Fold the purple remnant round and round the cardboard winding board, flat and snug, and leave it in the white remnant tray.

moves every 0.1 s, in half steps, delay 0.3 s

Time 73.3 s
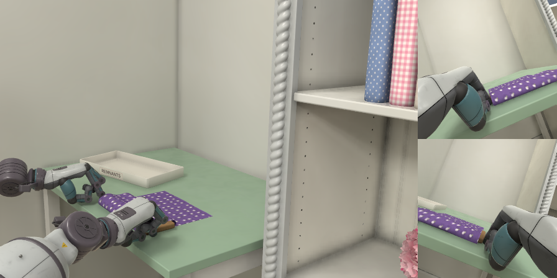C513 R467621519531573561562436545000t529554600i526561654m509554593e392607367 L423620578568573512438564455000t530445600i526439654m508446593e259604537

R481464491465498548500 L486464488467500547500
R479464489464498549500i500498499 L484464485465500548500
R479468489464498549500e577442543 L484468482464502549500i500501500
R481472491464498549500i500497499e567448553 L485472484464502549500
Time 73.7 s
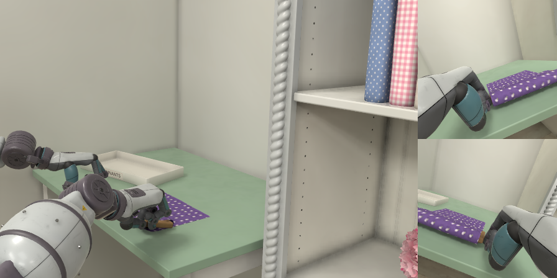C513 R466615519512587547575460553000t529554600i526561654m509554593e413595367 L422615577548587497426539445000t530445600i526440653m508446593e262591556

R482474492466498549500 L488474487464502549500i500501500
R486478496466498549500 L491480490464502549500
R492482500464498549500i500499500 L497480494464500546500
R501484507465498548500 L507486499465500545500
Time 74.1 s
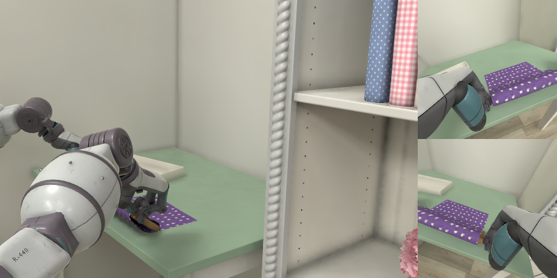C513 R461609515480595524581503558000t529554600i526560653m509554593e429583375 L417608573517595474420497440000t530445600i526440654m508446593e274580570

R508490512468498545500 L514492504467502547500i500502499
R520498519468498542500 L525498513468502545500
R530502527470498541500 L534502520471502540500i500503499
R535504530474498534500 L538504525474500534500
